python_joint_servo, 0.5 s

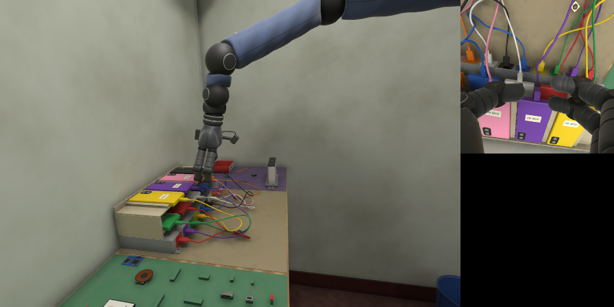R joints 101 19 -121 84 -56 3 45, 918 -64 957, 20 4 -98, -37 93 -3, 31, tips 0 -27 159, 15 26 160, -15 26 160. Torso joints 802. Base. Camera 495 499 1200, 49 -84 -23, -87 -49 -5
arm.servo_j([1.760, 0.329, -2.121, 1.466, -0.981, 0.059, 0.778])
arm.gripper.move(0.031)
arm.move_thumb(0.000, -0.027, 0.159)
arm.move_index(0.015, 0.026, 0.160)
arm.move_middle(-0.015, 0.026, 0.160)
torso.move(0.802)
base.move(0.000, 0.000, 0.000)

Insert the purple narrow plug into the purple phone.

arm.servo_j([1.792, 0.518, -2.108, 1.750, -0.866, -0.214, 0.878])
arm.gripper.move(0.113)
arm.move_thumb(0.000, -0.070, 0.176)
arm.move_index(0.015, 0.071, 0.178)
arm.move_middle(-0.015, 0.072, 0.178)
torso.move(0.801)
base.move(0.000, 0.000, 0.001)
